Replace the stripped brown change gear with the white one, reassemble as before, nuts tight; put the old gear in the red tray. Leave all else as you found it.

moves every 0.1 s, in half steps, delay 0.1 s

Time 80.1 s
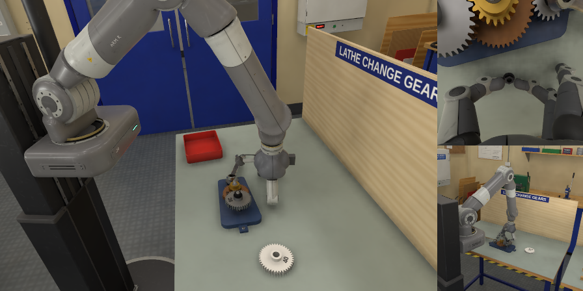C531 R528652427501599511510489599022t500476658i530603672m500521661r470602673e476500407

Ri500519487r500516490
Ri500513490r500514490
Ri500507494m500500499r500511491
Ri500504496r500507494
hold
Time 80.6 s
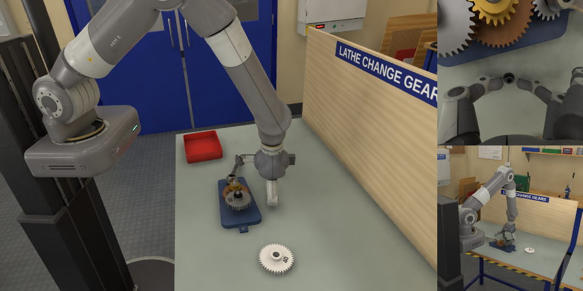C531 R528652427501599511510489599024t500475658i530623658m500523660r470621660e476500407

hold
R500472500i500501499
R500444500r500505496
R500426500
R500418500500504500500
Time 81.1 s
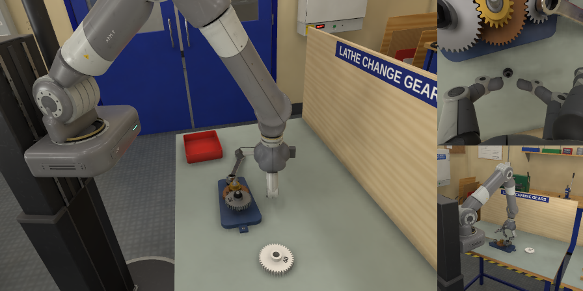C531 R528642427501599511510489599024t500475658i530624657m500523660r470624658e470493407

R496420499500520500500r500501499
R490430494500542500500
R488458493499566502500
R485486492499586502500
R485500492499596502500
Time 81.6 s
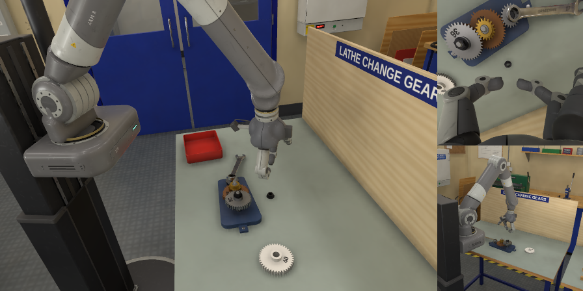C531 R526627425506599508556490582024t500475658i530624657m500523660r470625657e459482414

R483500490499598502500
R481500491499598502500
R483500492498598501500
R483500492499598502500
R483500490501598502500e493498556
